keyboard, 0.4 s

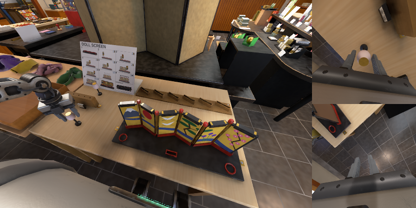R 510 244 139, 0 100 0, 65 0 76, 24. L -430 435 306, 0 100 0, 87 0 49, 47. Base. Head 16 48. Camera 506, 0 74 67, 100 0 0

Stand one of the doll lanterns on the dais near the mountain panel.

L> d1 r5 x13
